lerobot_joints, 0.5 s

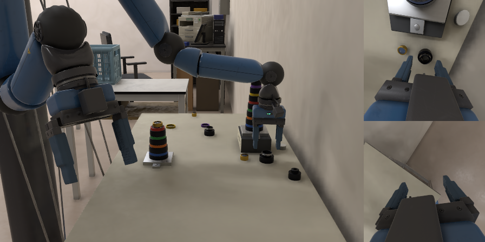R joints 30 -8 132 0 -100 0, 396 -398 243, 36 -21 -91, -50 -87 0, 94. L joints 5 27 57 0 -84 97, 584 263 57, -1 0 -100, 98 21 -1, 59. Torso joints 796. Base. Camera 689 -862 480, -31 90 -30, 95 32 -1
{"right_j1.pos": 30.1, "right_j2.pos": -7.8, "right_j3.pos": 132.4, "right_j4.pos": 0.0, "right_j5.pos": -99.7, "right_j6.pos": -0.2, "right_grip.pos": 100, "left_j1.pos": 5.3, "left_j2.pos": 26.7, "left_j3.pos": 56.9, "left_j4.pos": -0.2, "left_j5.pos": -83.9, "left_j6.pos": 97.0, "left_grip.pos": 63, "t1.pos": 796.2, "forward.pos": 0.0, "left.pos": 0.0, "turn_left.pos": 0.0}

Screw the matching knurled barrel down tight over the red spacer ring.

{"right_j1.pos": 30.1, "right_j2.pos": -7.8, "right_j3.pos": 132.4, "right_j4.pos": 0.1, "right_j5.pos": -99.7, "right_j6.pos": -0.2, "right_grip.pos": 100, "left_j1.pos": 5.2, "left_j2.pos": 26.9, "left_j3.pos": 56.1, "left_j4.pos": -0.2, "left_j5.pos": -82.9, "left_j6.pos": 96.9, "left_grip.pos": 63, "t1.pos": 796.2, "forward.pos": -0.2, "left.pos": 0.1, "turn_left.pos": 0.0}
